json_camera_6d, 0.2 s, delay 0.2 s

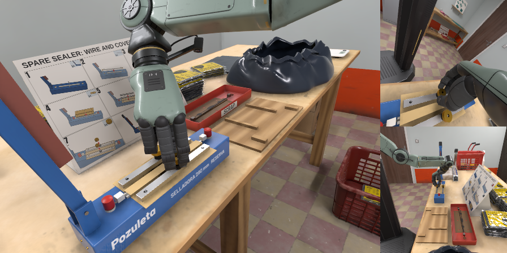R -28 52 437, 9 87 48, 14 47 -87, 16, tips 19 39 149, 31 74 150, 8 74 149, -13 48 76. Base. Camera 352, -9 -87 -48
{"arm": {"position": [-0.028, 0.052, 0.437], "rotation": [0.986, -0.144, 0.078, 0.137, 0.469, -0.873], "gripper": 0.016, "thumb": [0.019, 0.039, 0.149], "index": [0.031, 0.074, 0.150], "middle": [0.008, 0.074, 0.149], "ring": [-0.013, 0.048, 0.076]}, "base": [0.000, 0.000, 0.000]}

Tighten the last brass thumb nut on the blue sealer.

{"arm": {"position": [-0.027, 0.053, 0.436], "rotation": [0.866, 0.171, -0.469, -0.492, 0.455, -0.743], "gripper": 0.000, "thumb": [0.021, 0.053, 0.145], "index": [0.029, 0.066, 0.148], "middle": [0.008, 0.068, 0.147], "ring": [-0.013, 0.049, 0.072]}, "base": [0.000, 0.000, 0.000]}
